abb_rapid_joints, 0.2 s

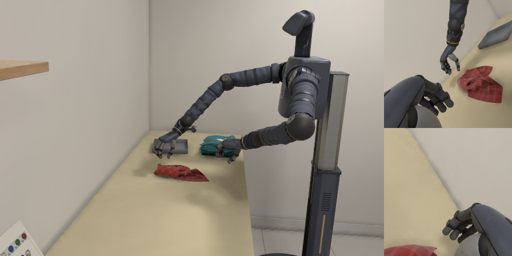R joints 80 7 -140 49 50 7 65, 694 -34 107, 16 15 -98, 72 65 22, 35, tips 15 22 125, 21 72 125, 4 72 125, -13 72 122, -27 74 110. L joints 23 71 -77 134 -31 -35 84, 374 158 182, 36 -23 -91, -76 49 -42, 34, tips 15 -22 124, 21 -71 125, 4 -71 125, -12 -71 121, -27 -73 109. Torso joints 848. Base. Camera 357 1784 726, 10 -96 -24, -99 -11 3
T_ROB_R: MoveAbsJ [80.5,7.4,-139.8,48.7,50.4,7.4,65.1], vmax, fine, tool0;
T_ROB_R: g_MoveTo 35.2;
T_ROB_R: Set_thumb [14.8,21.7,124.6];
T_ROB_R: Set_index [20.9,71.8,125.3];
T_ROB_R: Set_middle [3.8,72.0,124.9];
T_ROB_R: Set_ring [-12.6,72.2,121.6];
T_ROB_R: Set_little [-27.5,74.2,109.5];
T_ROB_L: MoveAbsJ [22.8,70.9,-76.6,134.0,-30.8,-35.2,84.3], vmax, fine, tool0;
T_ROB_L: g_MoveTo 33.6;
T_ROB_L: Set_thumb [15.3,-22.4,124.4];
T_ROB_L: Set_index [20.9,-70.9,125.2];
T_ROB_L: Set_middle [4.0,-71.1,125.0];
T_ROB_L: Set_ring [-12.2,-71.1,121.3];
T_ROB_L: Set_little [-27.1,-73.2,108.7];
Set_torso [848.0];
Set_base [0.0,0.0,0.0];

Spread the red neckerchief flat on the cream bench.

T_ROB_R: MoveAbsJ [83.1,8.9,-139.6,52.7,50.6,5.7,65.4], vmax, fine, tool0;
T_ROB_R: g_MoveTo 35.4;
T_ROB_R: Set_thumb [14.8,21.8,124.6];
T_ROB_R: Set_index [20.9,72.0,125.2];
T_ROB_R: Set_middle [3.7,72.0,124.9];
T_ROB_R: Set_ring [-12.5,72.5,121.9];
T_ROB_L: Set_thumb [15.4,-22.4,124.4];
T_ROB_L: Set_index [20.8,-71.0,125.1];
T_ROB_L: Set_little [-27.1,-73.4,108.8];
Set_base [-0.2,0.0,0.0];
